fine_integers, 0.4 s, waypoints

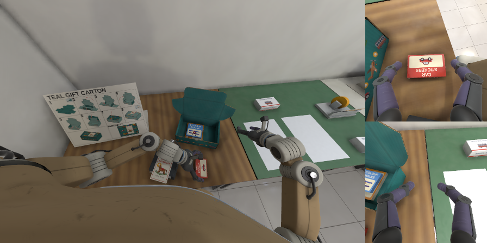R 476 -213 134, 71 21 -67, 27 -96 -3, 49, tips 0 -34 146, 0 32 146. L 264 -32 38, 11 -62 -78, -98 -18 1, 106, tips 0 62 146, 0 -61 147. Base. Head 14 55. Camera 86 17 657, 55 14 -82, 24 -97 0
47578,-21317,13365,-27309,-3533,-12113,4940,0,-3364,14580,0,3235,14630,26398,-3178,3765,20153,-16670,7000,10628,0,6164,14591,0,-6124,14669,0,0,0,2447,9595

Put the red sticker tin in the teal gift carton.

47583,-21310,13367,-27308,-3532,-12110,4936,0,-3327,14543,0,3272,14636,26389,-3006,1449,20168,-16658,7063,9672,0,6032,14646,0,-5964,14708,15,-2,0,2444,9592
